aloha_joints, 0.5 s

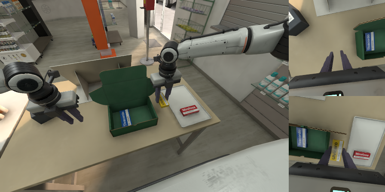R joints 106 42 -118 100 99 -72 53, 472 -221 923, 0 -1 -100, 1 -100 1, 43. L joints 109 43 -118 109 93 -69 63, 460 200 937, 11 0 -99, -1 -100 0, 30. Torso joints 392. Base. Head -17 48. Camera 145 -23 1359, 64 -19 -74, -29 -96 0
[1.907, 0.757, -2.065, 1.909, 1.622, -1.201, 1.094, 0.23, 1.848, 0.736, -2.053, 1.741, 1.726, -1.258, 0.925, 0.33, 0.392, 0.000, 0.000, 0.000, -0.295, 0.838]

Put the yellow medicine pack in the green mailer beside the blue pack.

[1.908, 0.757, -2.064, 1.909, 1.623, -1.201, 1.095, 0.23, 1.786, 0.383, -1.980, 1.599, 1.773, -1.244, 1.146, 0.24, 0.391, 0.000, 0.000, 0.000, -0.293, 0.836]
